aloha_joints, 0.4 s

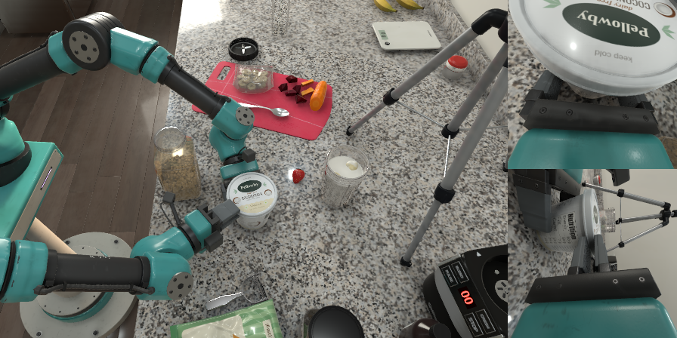R joints 1 46 88 110 42 -58, 769 -76 103, 71 70 -11, 8 8 99, 11. L joints -7 60 64 65 44 70, 804 -9 24, 36 -86 -37, -92 -38 0, 88. Camera 841 -437 782, -3 57 -82, 100 6 0
[-0.115, 1.041, 1.121, 1.136, 0.772, 1.213, 0.94, 0.021, 0.800, 1.529, 1.915, 0.736, -1.014, 0.12]

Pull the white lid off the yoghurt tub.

[-0.113, 1.040, 1.121, 1.141, 0.775, 1.211, 0.86, 0.011, 0.779, 1.525, 1.895, 0.718, -0.980, 0.00]
